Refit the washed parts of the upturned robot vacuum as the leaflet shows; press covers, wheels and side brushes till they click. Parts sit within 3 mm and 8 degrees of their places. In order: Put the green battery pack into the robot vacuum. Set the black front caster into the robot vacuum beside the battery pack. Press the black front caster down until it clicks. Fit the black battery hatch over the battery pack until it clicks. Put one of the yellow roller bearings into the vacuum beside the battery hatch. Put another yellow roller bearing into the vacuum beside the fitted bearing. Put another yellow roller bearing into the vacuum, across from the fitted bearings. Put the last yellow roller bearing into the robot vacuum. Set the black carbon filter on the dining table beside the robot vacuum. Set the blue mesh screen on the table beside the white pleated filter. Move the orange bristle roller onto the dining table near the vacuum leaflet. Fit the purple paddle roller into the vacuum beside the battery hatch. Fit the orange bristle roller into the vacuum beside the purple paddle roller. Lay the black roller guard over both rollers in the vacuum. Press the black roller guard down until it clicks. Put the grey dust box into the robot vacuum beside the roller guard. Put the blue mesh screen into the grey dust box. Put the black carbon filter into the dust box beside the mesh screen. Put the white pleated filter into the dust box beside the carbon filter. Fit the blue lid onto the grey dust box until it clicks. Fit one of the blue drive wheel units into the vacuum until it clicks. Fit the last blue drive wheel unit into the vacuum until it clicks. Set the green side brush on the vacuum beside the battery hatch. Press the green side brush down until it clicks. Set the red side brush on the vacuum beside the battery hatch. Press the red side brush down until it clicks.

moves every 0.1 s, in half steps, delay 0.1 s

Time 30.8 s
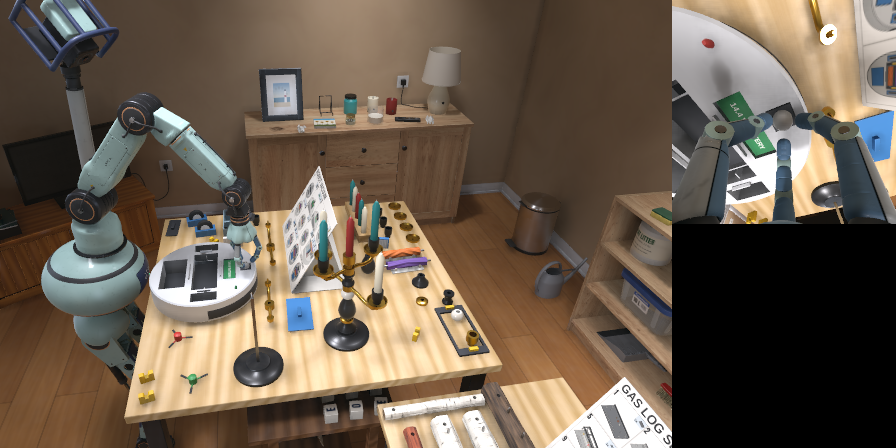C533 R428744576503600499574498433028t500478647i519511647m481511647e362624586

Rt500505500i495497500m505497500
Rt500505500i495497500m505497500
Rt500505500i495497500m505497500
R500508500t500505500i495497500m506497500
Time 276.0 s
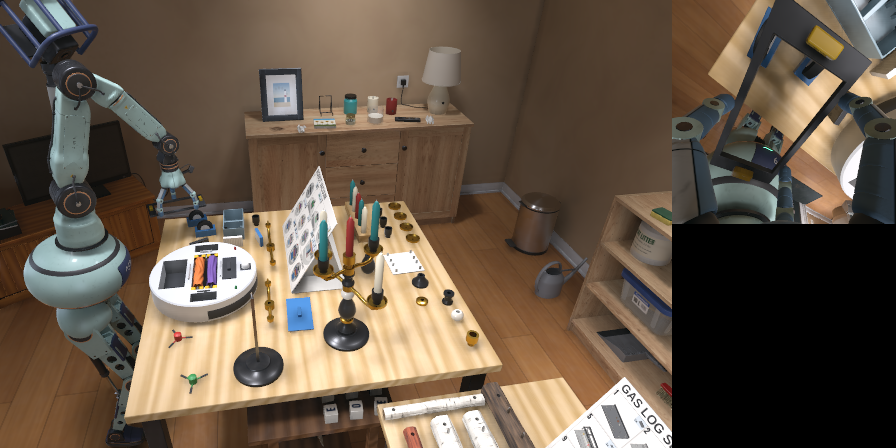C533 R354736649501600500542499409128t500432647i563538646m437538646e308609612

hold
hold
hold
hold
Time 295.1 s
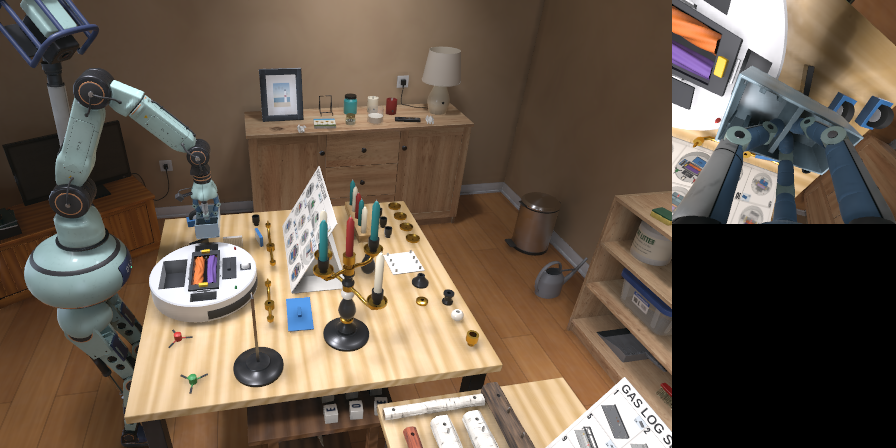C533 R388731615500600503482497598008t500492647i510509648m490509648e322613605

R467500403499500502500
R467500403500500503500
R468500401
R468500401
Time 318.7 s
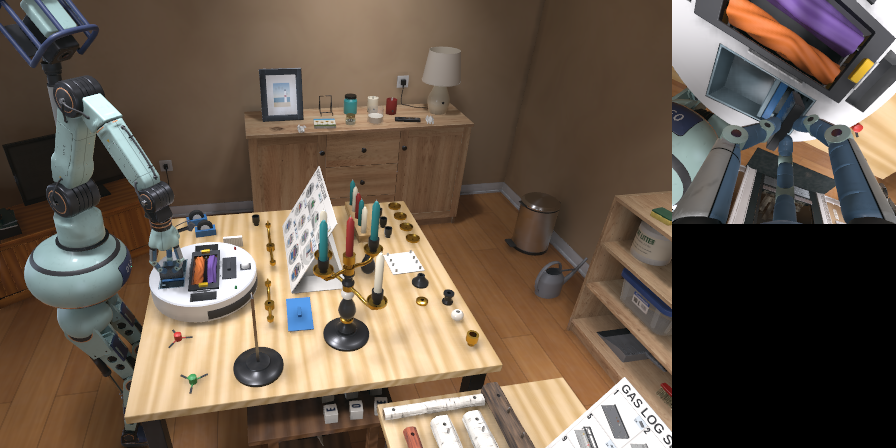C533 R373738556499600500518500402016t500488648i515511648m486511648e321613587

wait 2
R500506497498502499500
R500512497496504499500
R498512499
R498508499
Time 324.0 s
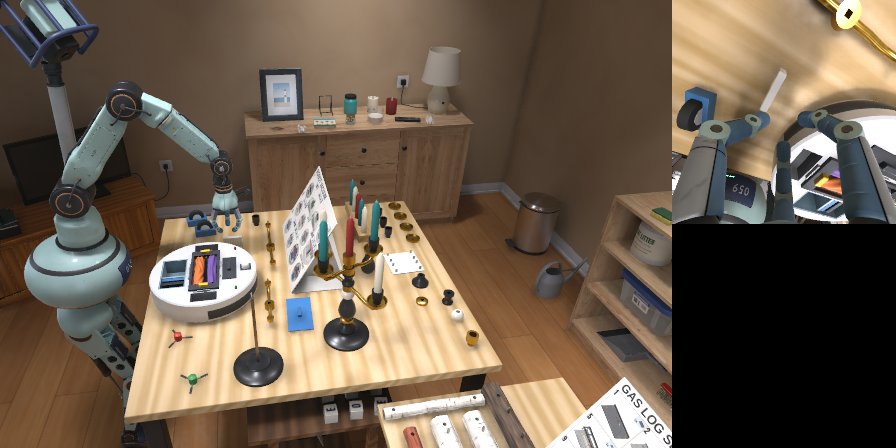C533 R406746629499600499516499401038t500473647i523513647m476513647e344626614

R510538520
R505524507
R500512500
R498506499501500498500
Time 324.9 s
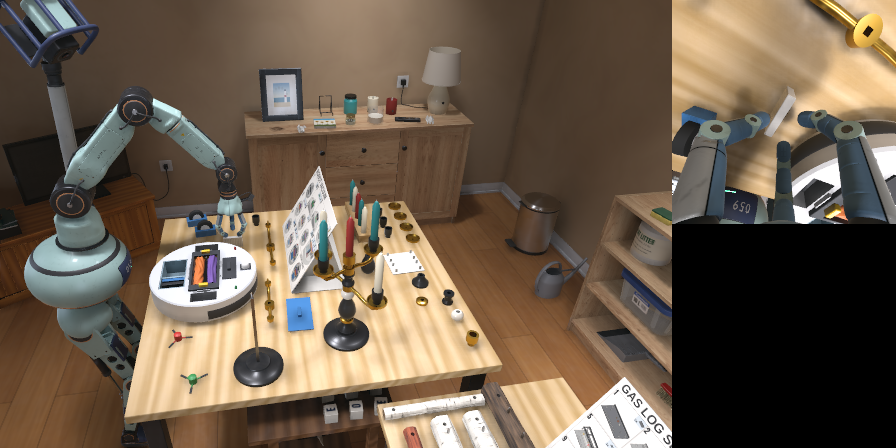C533 R407753632500600500516500401038t500473647i523513647m476513647e348630616

R496534502
R499526502
R499514502
hold
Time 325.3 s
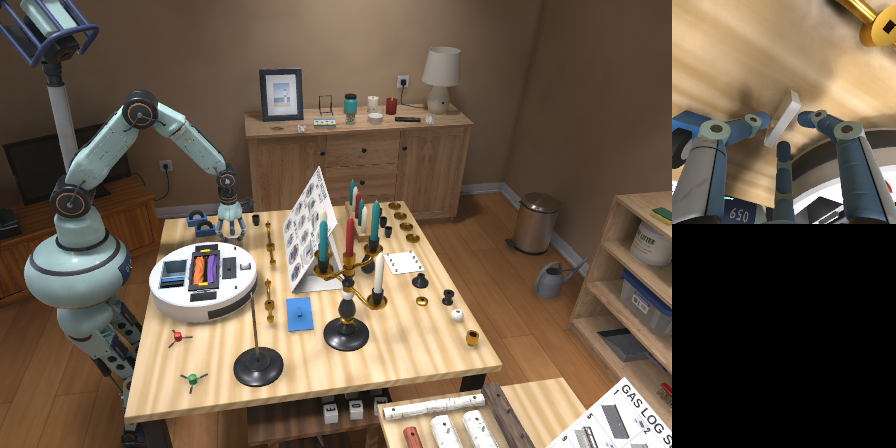C533 R407759632500600500517500401038t500473647i523513647m476513647e351633617

hold
hold
Rt500507501i494497500m506497500
Rt500506502m505498501
Rt500506502m505497501
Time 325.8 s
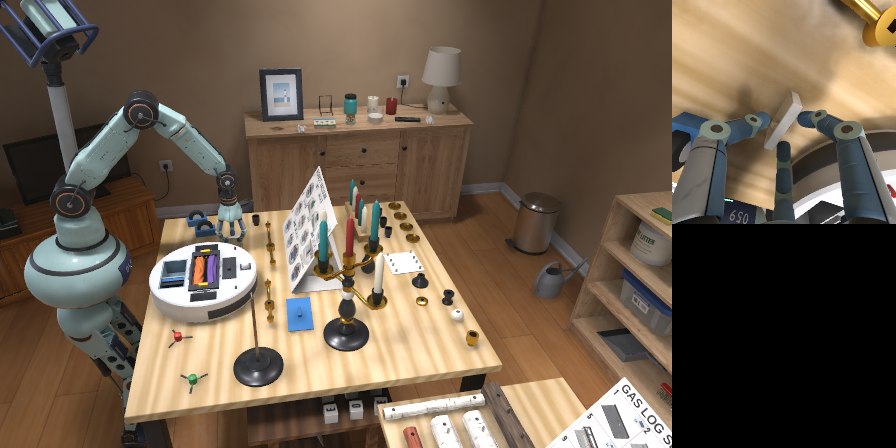C533 R407759632500600500517500401033t500476647i521512647m479512647e351632617

Rt500508500i494496499m506497499
Rt500510499m506497499
Rt500510498
Rt500511497i496498500m504497499
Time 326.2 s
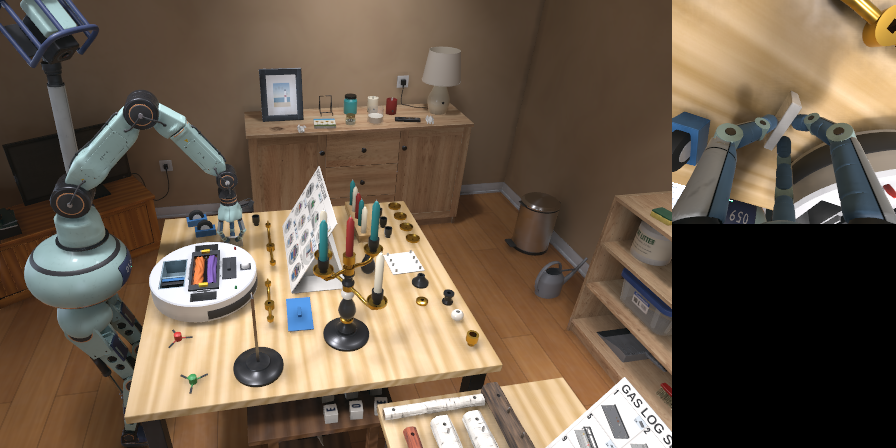C533 R407759632500600500517500401019t500484649i516509647m484510647e351632617

Rt500514495i494496499m506494498
Rt500515493i494494498m507492497
Rt500517491i493491496m507489496
Rt500518490i494488495m506487495
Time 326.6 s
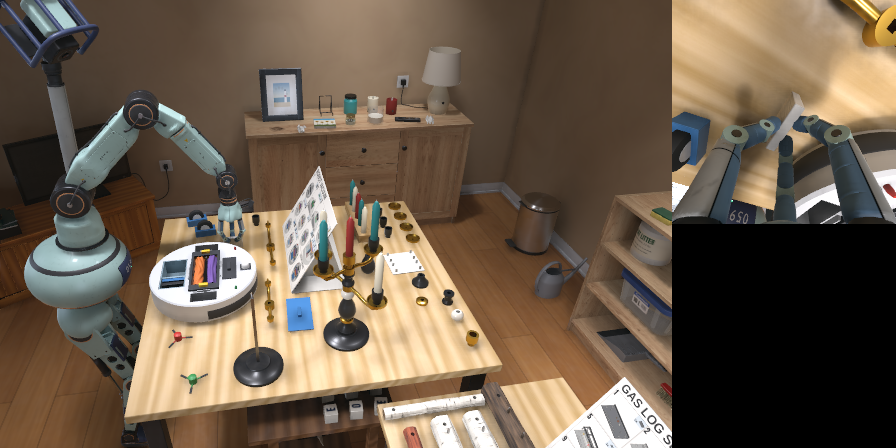C533 R407759632500600500517500401017t500488648i514511648m486511648e351632617

Rt500518490i495487495
R500498500
R500480500
R500456500
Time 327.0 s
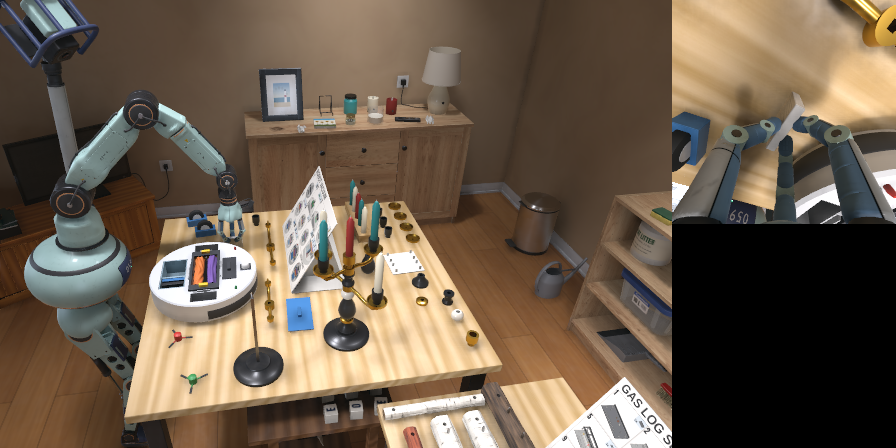C533 R407759632500600500517500401016t500488648i514511648m486511648e350632617

R501426498
R499408494
R489410471
R478424444
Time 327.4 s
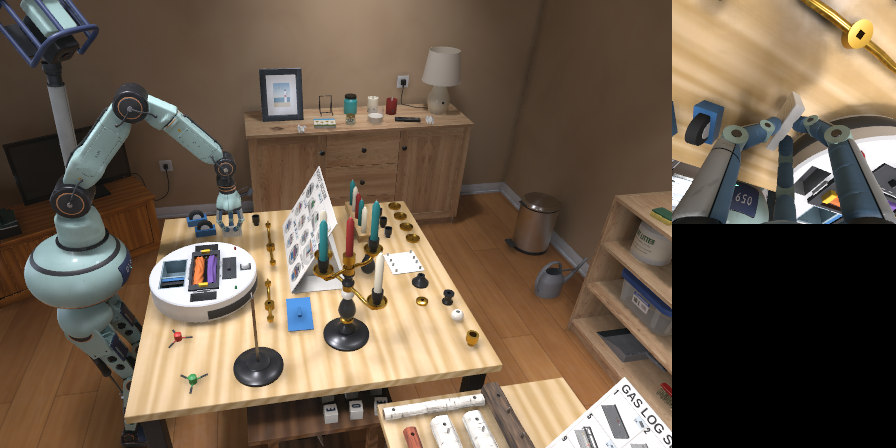C533 R406742631500600500517500401016t500488648i514511648m486511648e340623613

R468450421
R462474406
R459490399497500500500
R458496398
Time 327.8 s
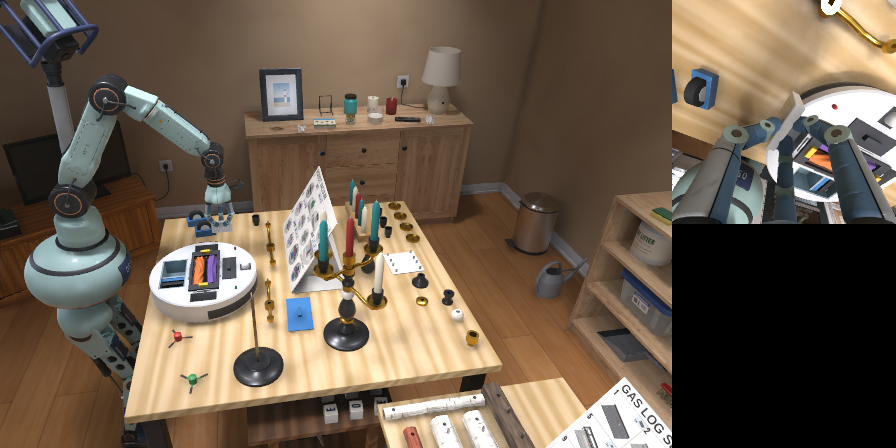C533 R399733613500600501517501401016t500488648i514511648m486511648e330616605

R458500398
R458502398
R458502398
R459500399
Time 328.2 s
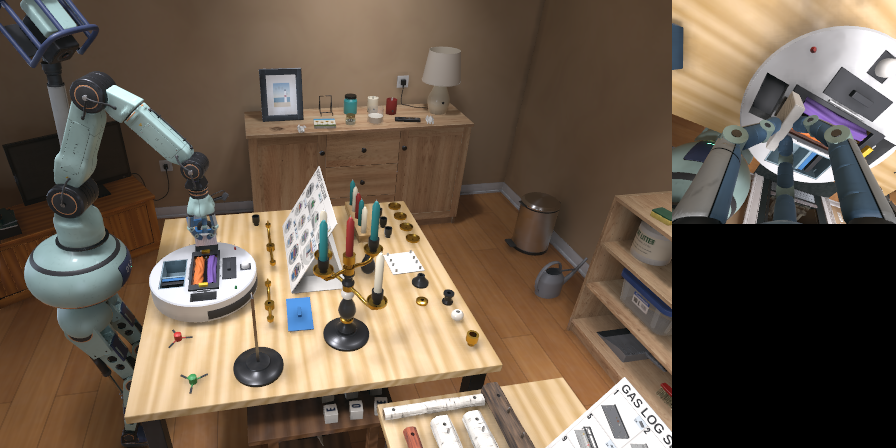C533 R390733591501600500517500401016t500488648i514511648m486511648e324613598

R459500399
R461502398
R459506399497498500500
R461508404
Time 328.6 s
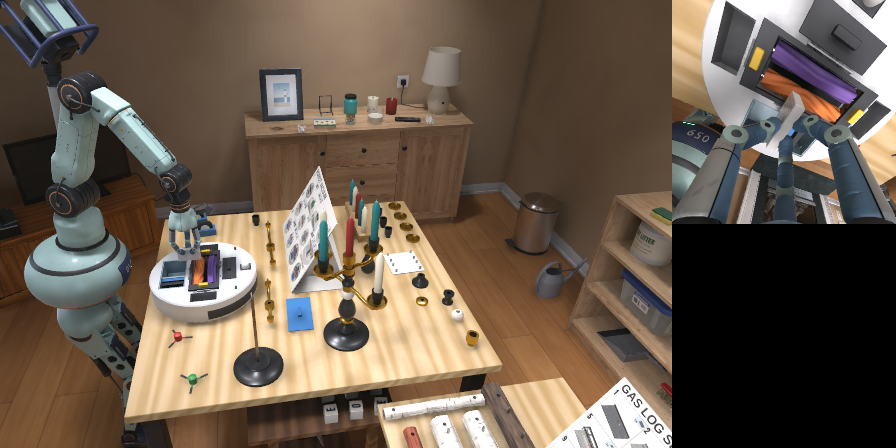C533 R381733569501600500517500401016t500488648i514511648m486511648e320612591

R467514416
R473520433
R485522458
R493518479
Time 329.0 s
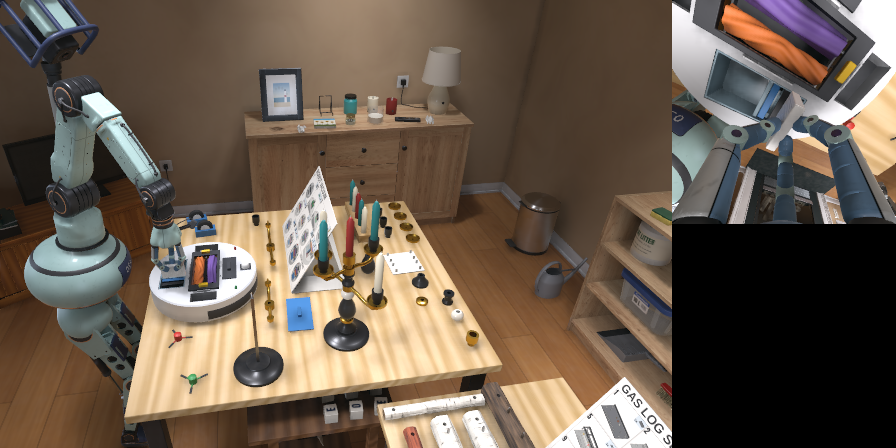C533 R374736552501600499517499402016t500488648i514511648m486511648e321613586

R498512493
hold
hold
hold
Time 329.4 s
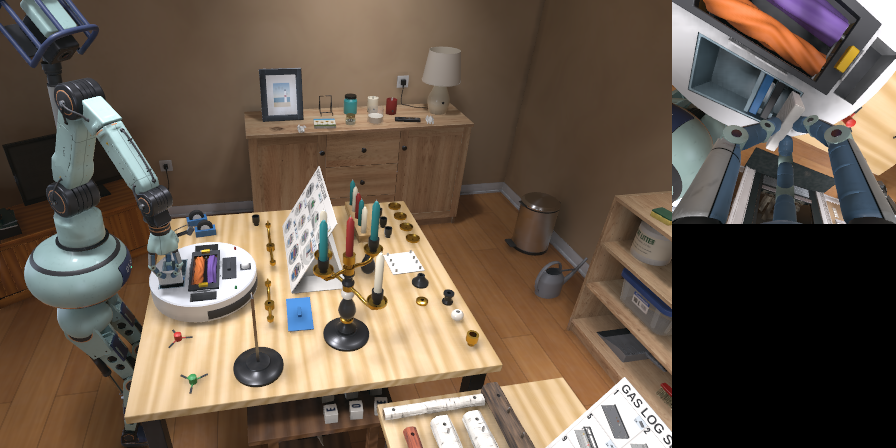C533 R374738551500600499517499402016t500488648i514511648m486511648e322614585

hold
R500508500496500502500
R500514500
R502514501496500502500
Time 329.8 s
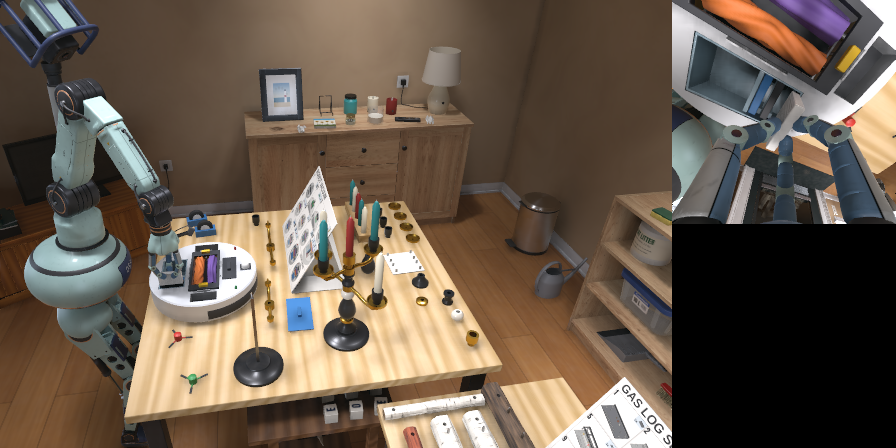C533 R374739551500600497517497402016t500488648i514511648m486511648e323614585

R500514500
R499510502500500500500
R499508502
hold
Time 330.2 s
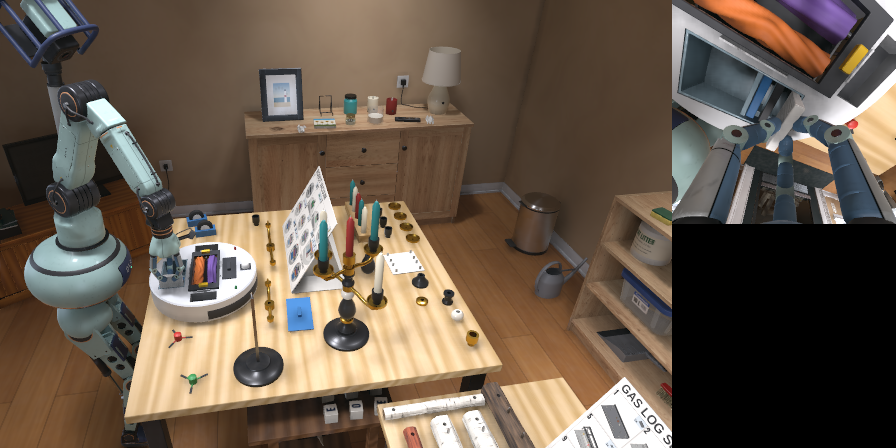C533 R374742551499600496517496402016t500488648i514511648m486511648e325615584

hold
hold
R500508500
R500518500
R501522498
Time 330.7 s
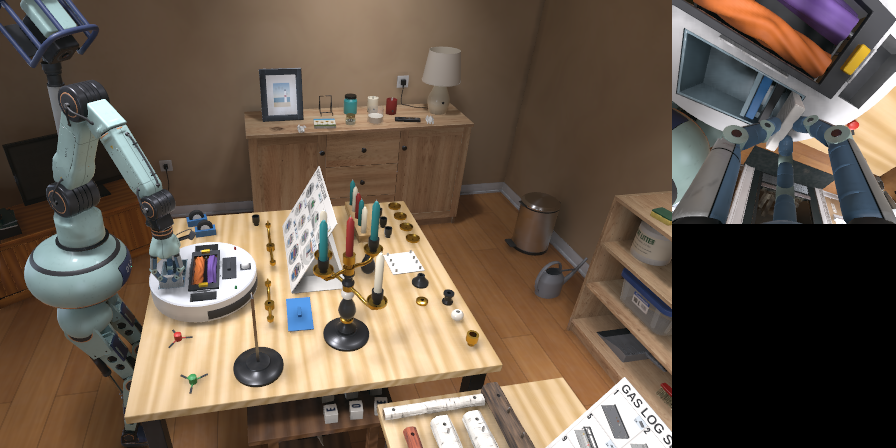C533 R374743551499600496517496402016t500488648i514511648m486511648e326616583

R501522498
R500518500
R500514500
R500508500
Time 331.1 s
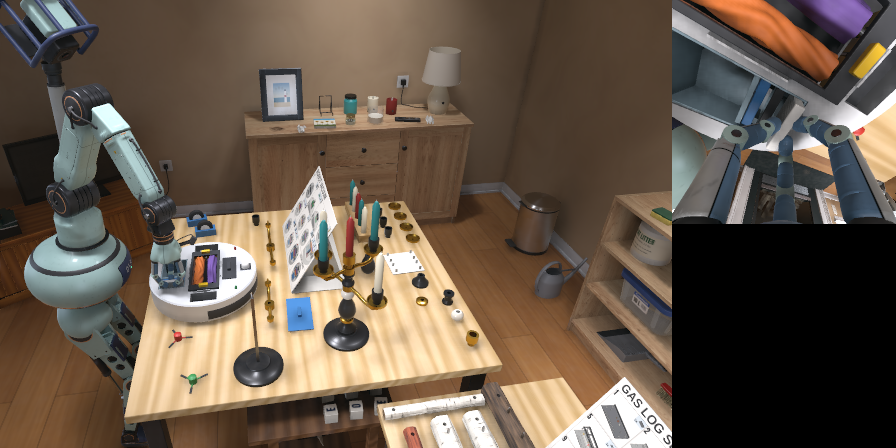C533 R374748551499600496517496402016t500488648i514511648m486511648e329618582

hold
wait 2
Rt500494499i505503500m495503500
Ri505503499m495503499
hold
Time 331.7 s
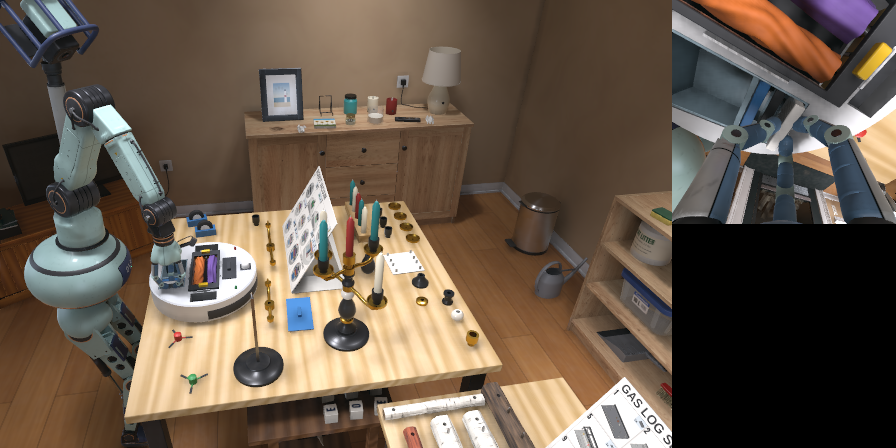C533 R374748551499600496517496402019t500485647i515512647m485512648e329618582

Rt500493499i506503500m494503500
Rt500497500i503501500m497500500
Rt500501500i502499500
hold
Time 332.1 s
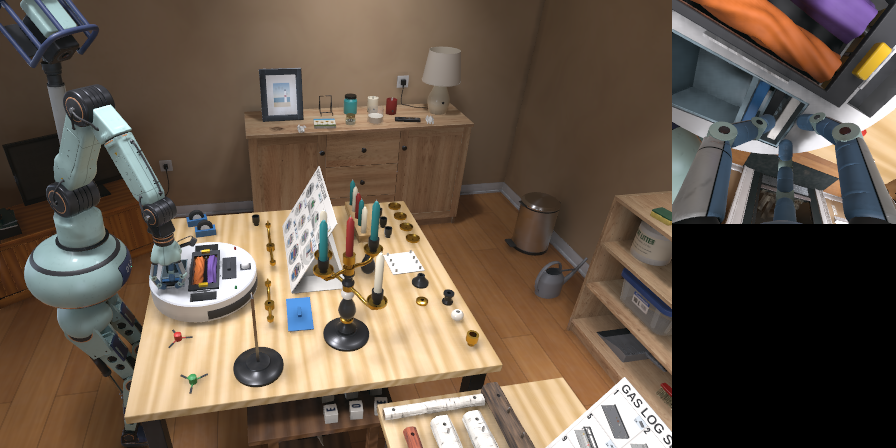C533 R374748551499600496517496402031t500479647i521514647m479514647e329618582

Rm500499500
hold
hold
R510482500i500499500
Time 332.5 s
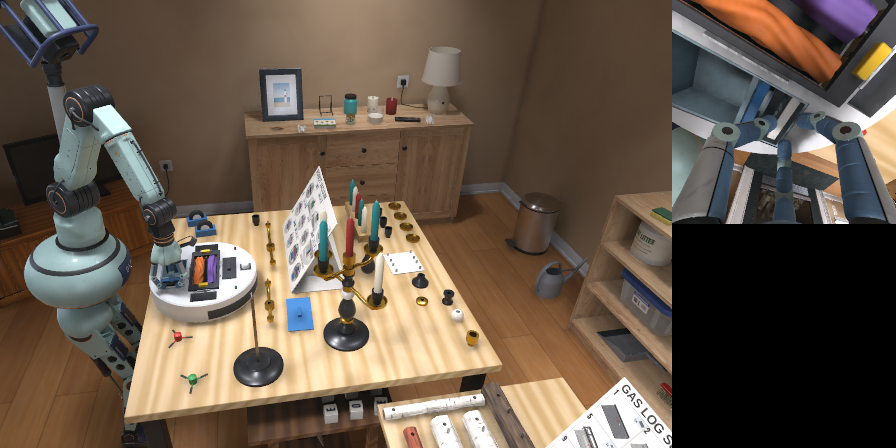C533 R374748551499600496517496402029t500482647i521513647m479513647e329618582

R523464503500504500500
R546456506500516500500
R572454508500532500500
R589456509500546500500
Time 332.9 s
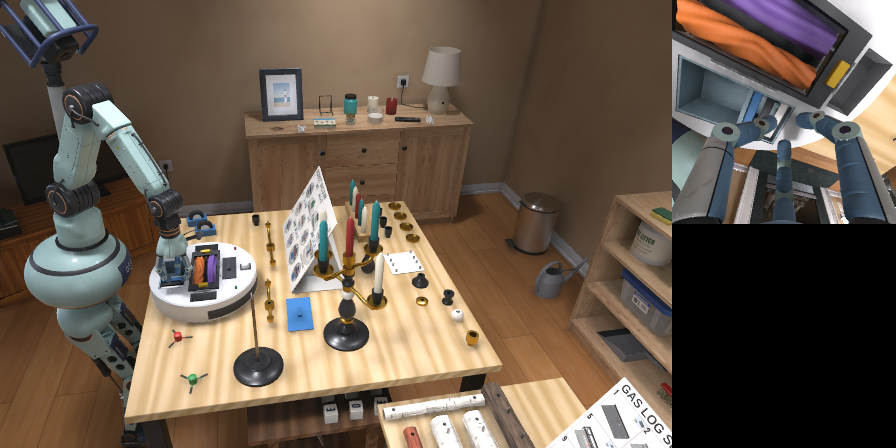C533 R384739552499600496505496400029t500482647i521512647m479513647e329617584

R592460509500554500500
R592464509500558500500
R589468509500556500500
R577474509498544499500
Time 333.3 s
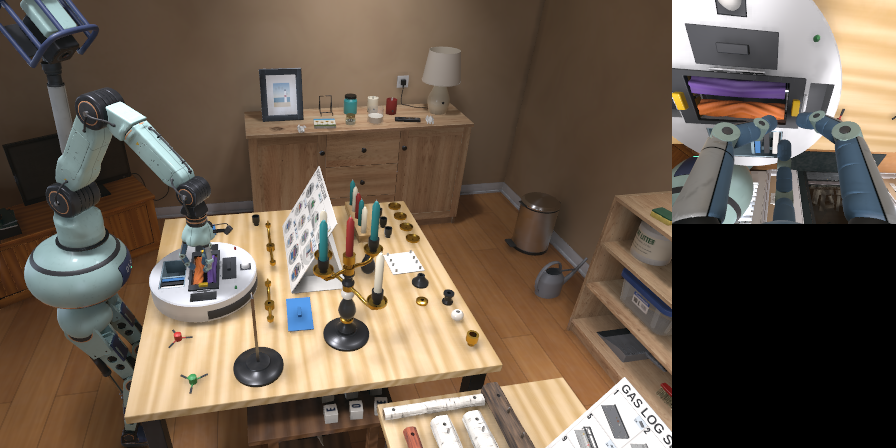C533 R401732554497600497468496405029t500482647i521512647m479513647e335621584

R561478507498532499500
R543484503501520498500
R526490503501510498500
R512496501
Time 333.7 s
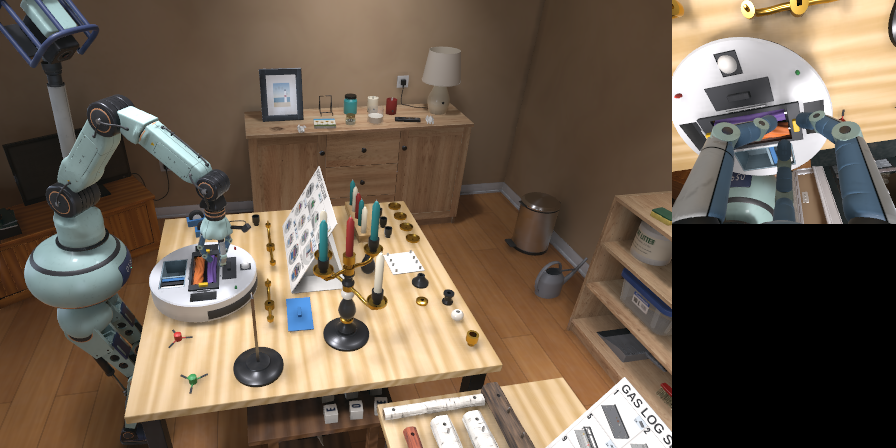C533 R414727555497600498449496414029t500482647i521512647m479513647e343626584

hold
hold
hold
B502496500
B507489500
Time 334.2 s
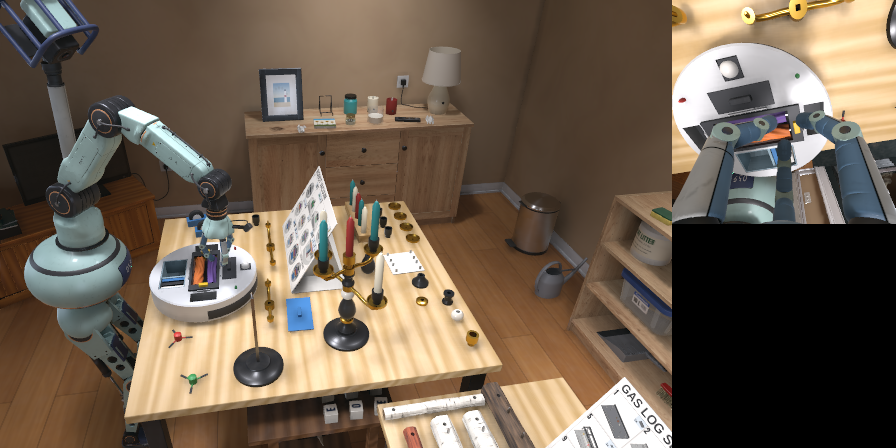C533 R414727555497600497448496414029t500482647i521512647m479513647e344626583

B513481500
B517475500
B519470500
B520469500
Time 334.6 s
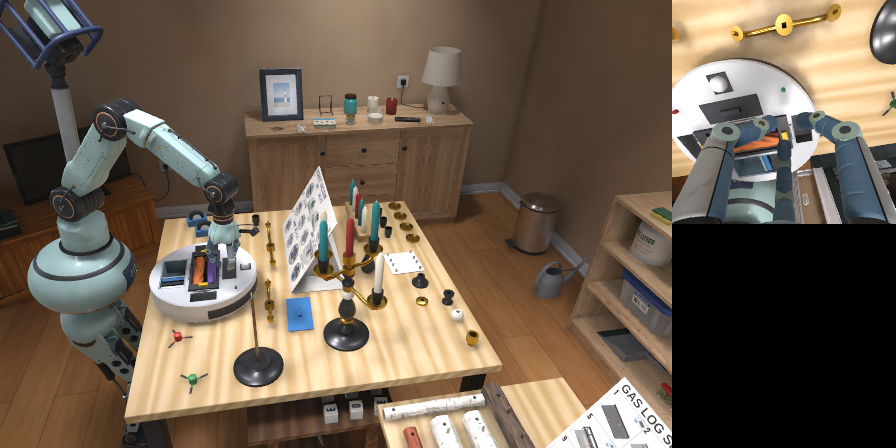C533 R423727546497600497448496414029t500482647i521512647m479513647e352626575

B521468500
B519470500
B516475500
B512482500
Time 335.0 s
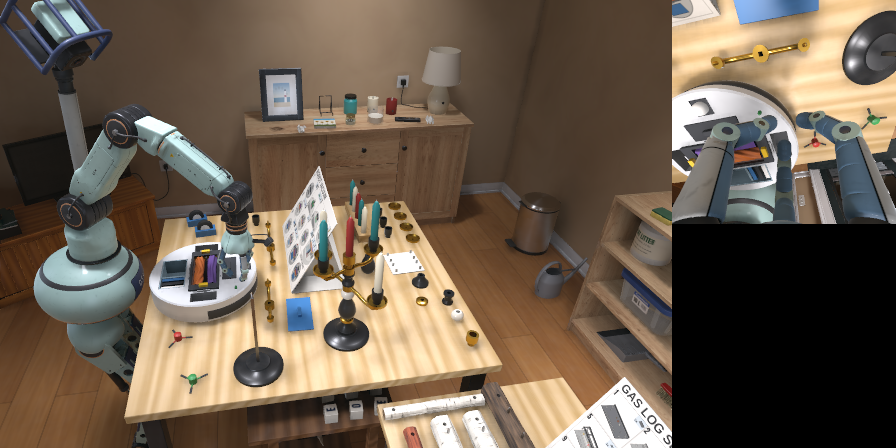C533 R434727535497600498448496414029t500482647i521512647m479513647e363626564

B508489500
hold
hold
hold
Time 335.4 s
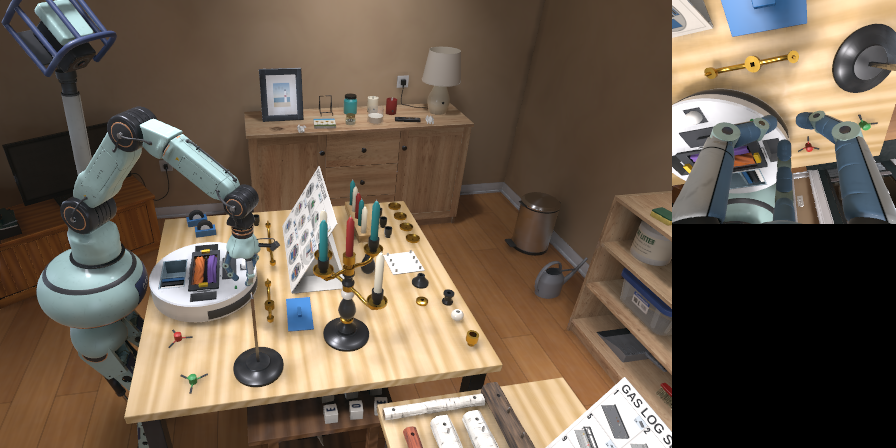C533 R436727533497600498448496414029t500482647i521512647m479513647e365626561

hold
hold
hold
hold
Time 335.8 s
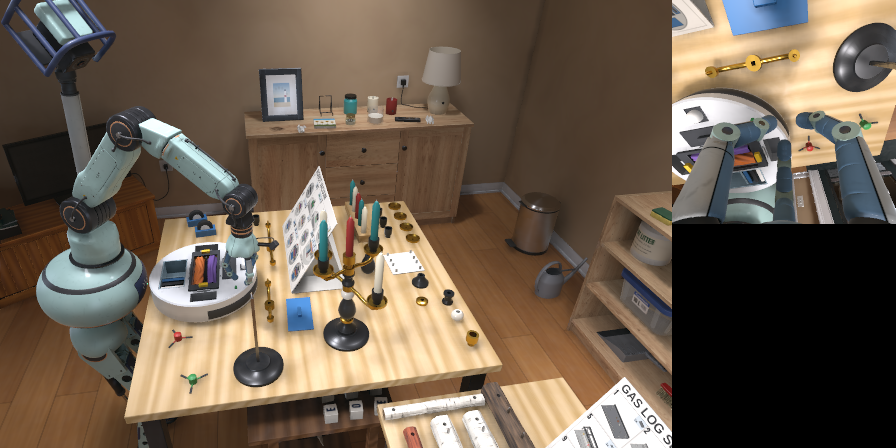C533 R436727533497600498448496414029t500482647i521512647m479513647e365626561

R502502501t500498500i498499500m503498500
R514512501t500493500i500500499m500499500
R532524502500502500500
R552540505500516500500
R568552508501532498500i501500500
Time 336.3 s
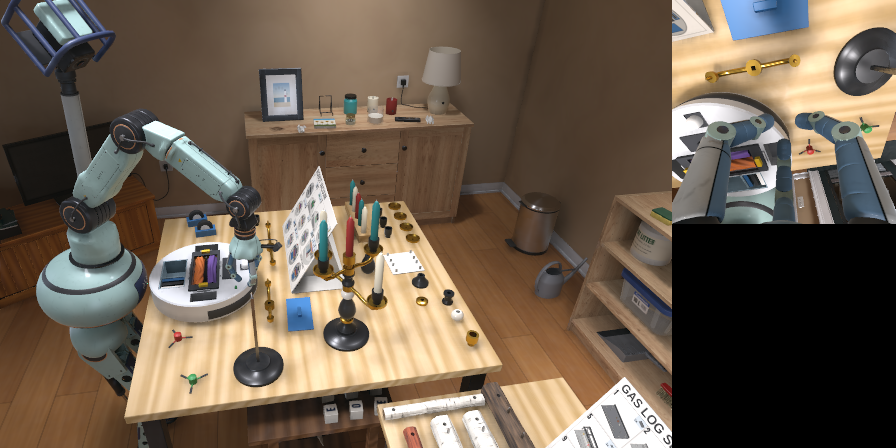C533 R441730533497600498447496416032t500476647i521512646m479512647e371631560

R572556508500544497500
R571554507500554497500
R568550508500558497500
R565548508501560496500
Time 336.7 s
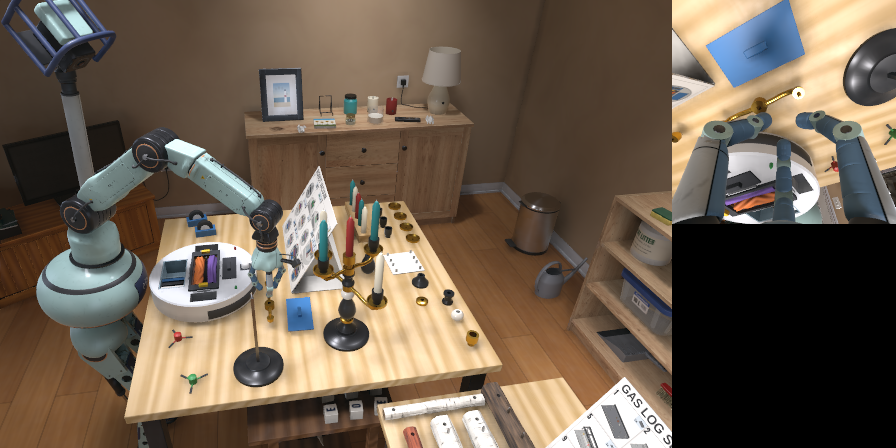C533 R456742535497600499421497439033t500475647i521512646m479512647e384646558

R566550506499558494500
R566548506498554496500
R556544506500544497500
R548540504500532497500
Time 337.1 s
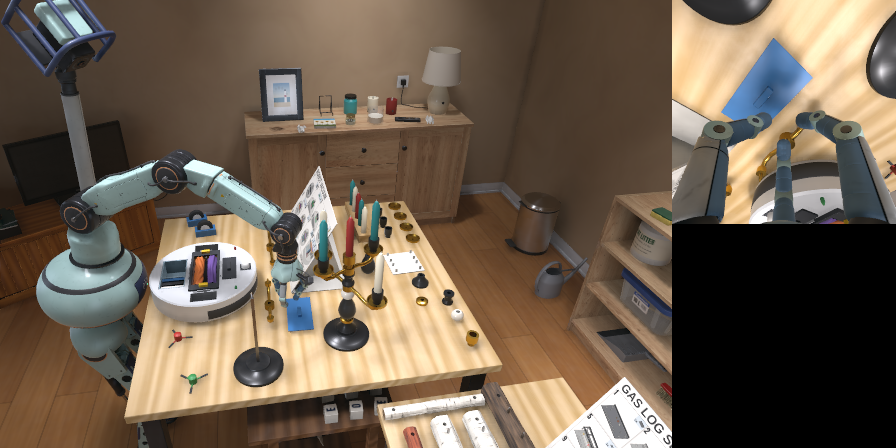C533 R470752536499600500403499476033t500475647i521512646m479512647e393662558

R529530502500518497500
R514520501
R504510501
hold
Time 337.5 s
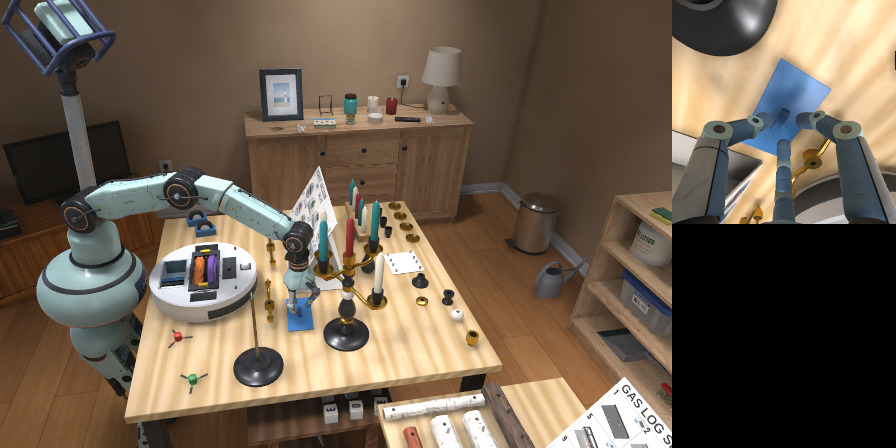C533 R476758537500600500401500488033t500475647i521512646m479512647e396669557

hold
hold
hold
R497514508
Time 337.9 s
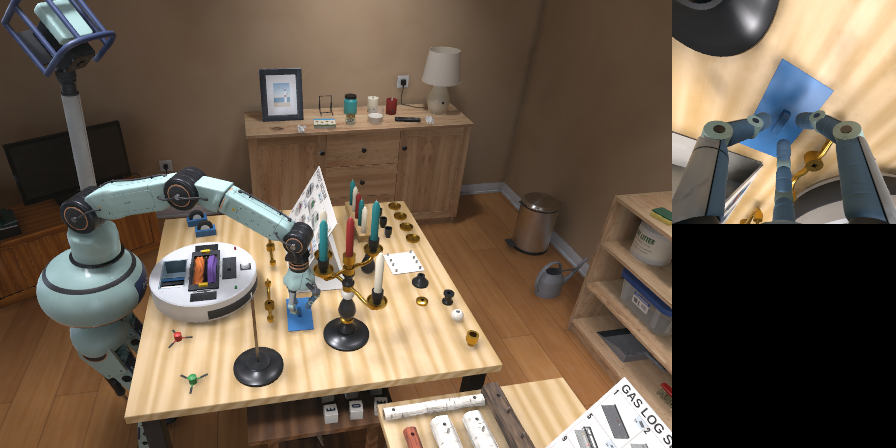C533 R476758537500600500401500487033t500475647i521512646m479512647e396669557

R492528517
R492532514
R496524505498498499500
R500514500
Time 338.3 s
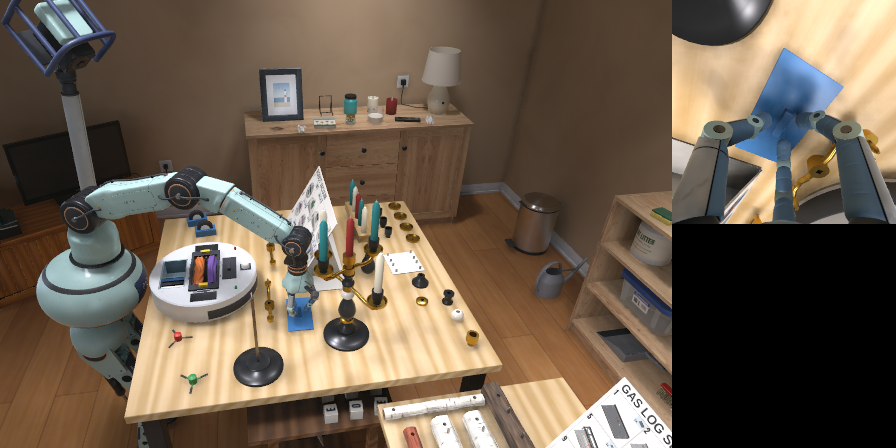C533 R474764539500600500401500487033t500475647i521512646m479512647e396669559

R500506500500500500500
R500502500
R500500500
Rt500504502i496498501m504498501
hold
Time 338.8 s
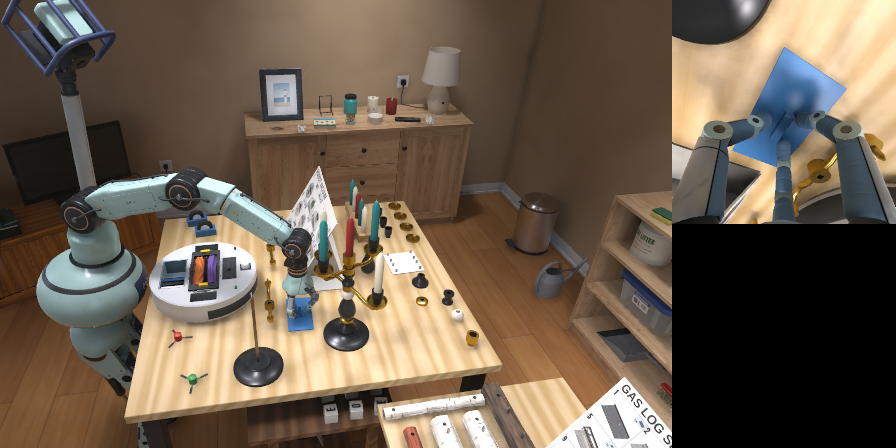C533 R475765539500600500401500487033t500475647i521512646m479512647e396670559

Rt500504502
Rt500505501i496498501m505498500
Rt500506500m505497499
Rt500508498m506496498
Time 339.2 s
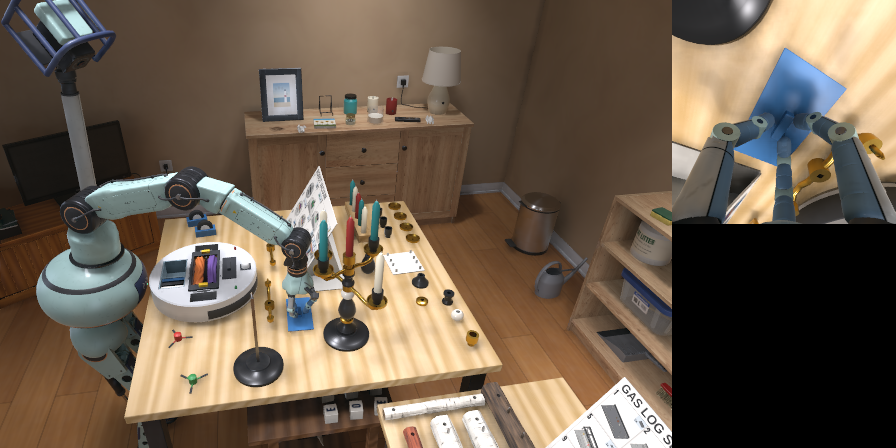C533 R475764539501600500401501487025t500480650i518511648m483511649e396669559

Rt500512496i496497500
Rt500514494i496497499m503497499
Rt500515493i497497500m501498500
Rt500514492i498496499
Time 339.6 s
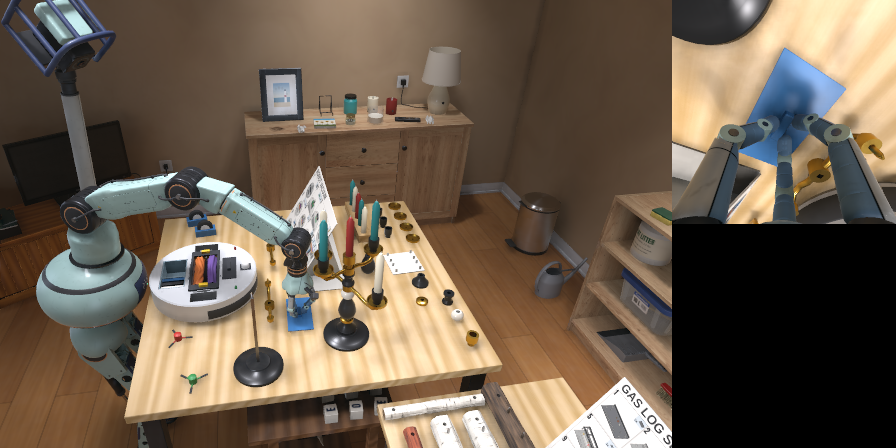C533 R475765539500600500401500487018t500486648i516510649m485510648e396669559

hold
hold
R500484500
R498460499t500501499
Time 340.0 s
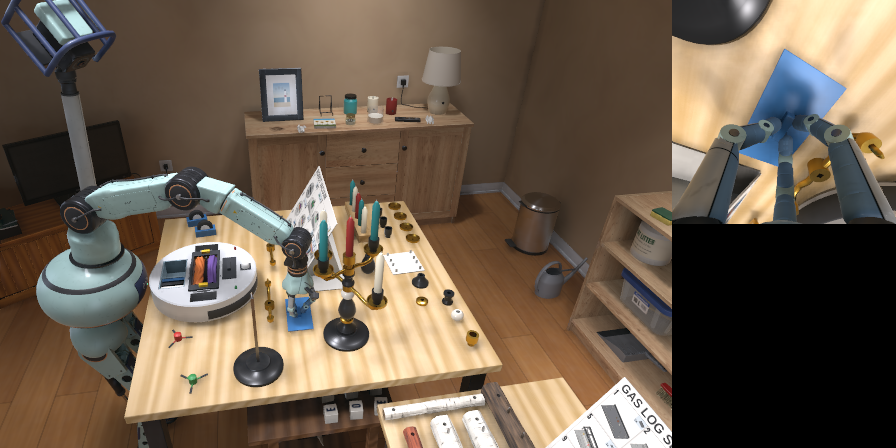C533 R475764539500600500401500487017t500488647i516511649m485511649e396669559

R484432495t500501500
R465416490t500501501
R442416496500498500500t500504500
R425428505t500507498i498497499
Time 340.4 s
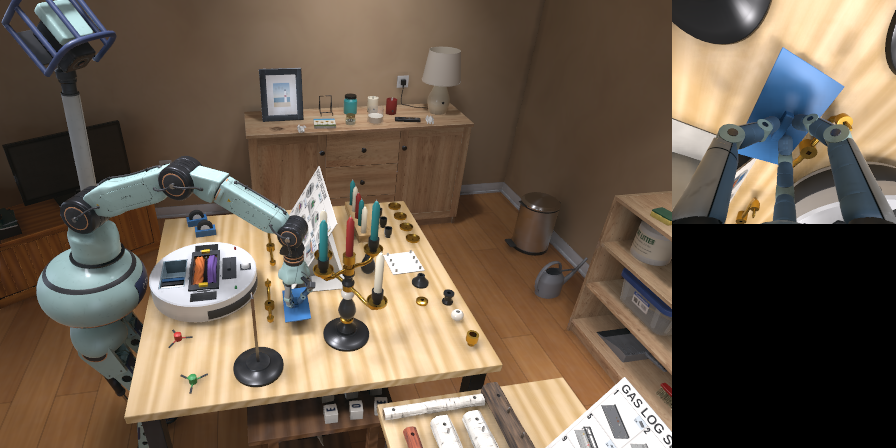C533 R469749538501600500401501487018t500485648i516510649m485510649e389653559

R415444517t500509496
R408454527500498503500
R406460533
R403462536
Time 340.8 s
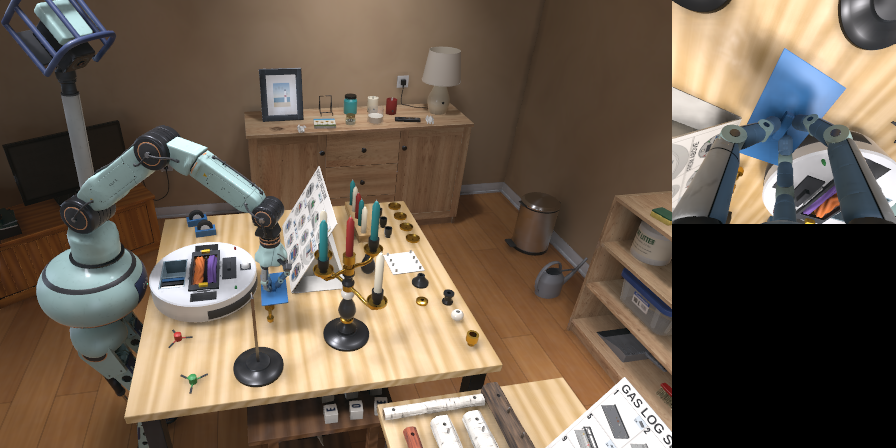C533 R450738542501600500401501485017t500487648i515511649m485511649e374633563

R403464536t500502499
R403464533500498503500t500503498
R406464533t500504497
R408466532t500506496
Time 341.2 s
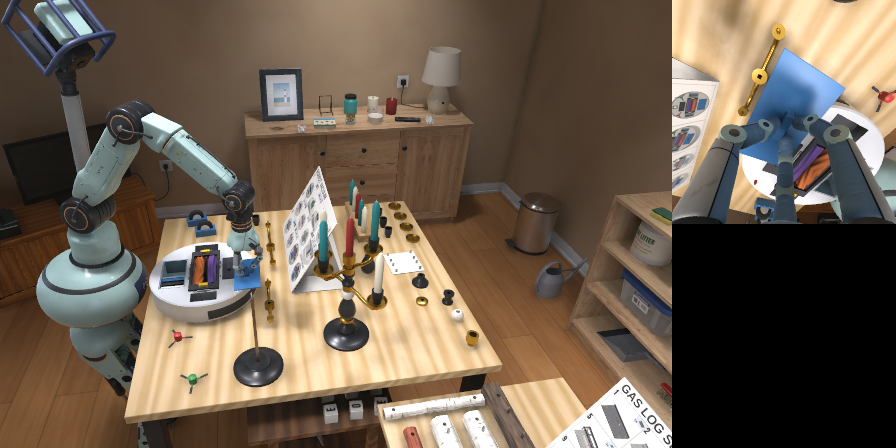C533 R429730549501600499401501484018t500486648i515510649m485511649e356619569

R419472528t500508495
R434476522502498501500t500509495
R458484515
R474490510
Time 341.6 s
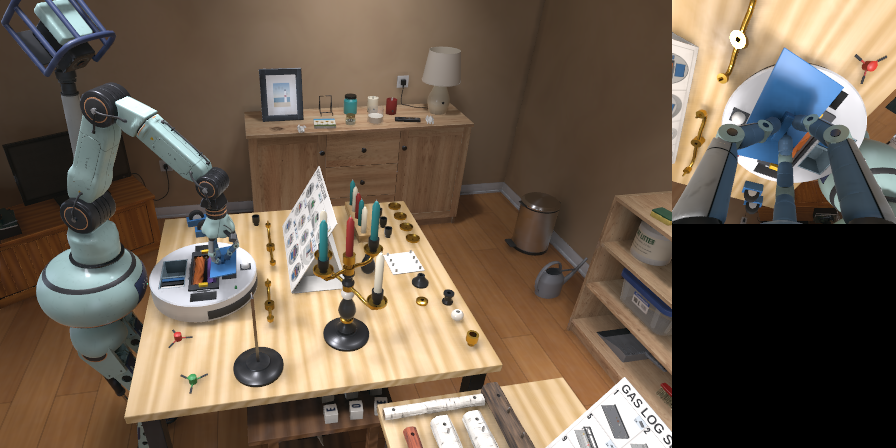C533 R413724555501600500401501484017t500487646i515511649m485511649e343612573

hold
hold
R500500500
hold
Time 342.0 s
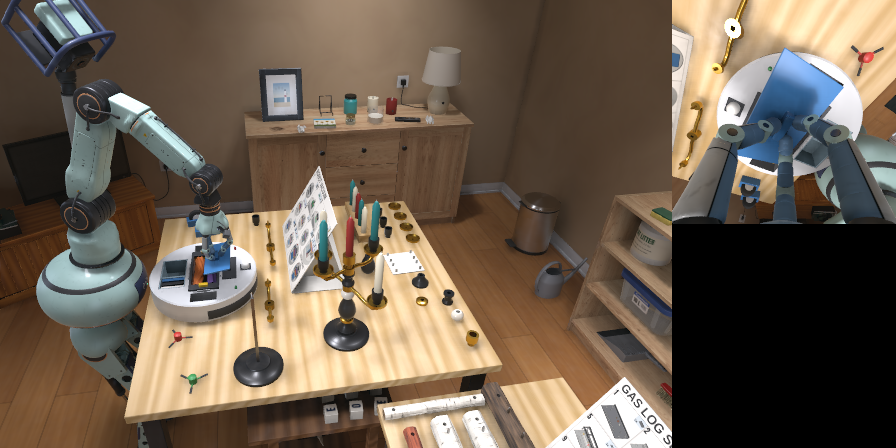C533 R411723556500600500401500483017t500487646i515511649m485511649e341612573

R500500500 B499501500
B491504500
B477510500
B465516500
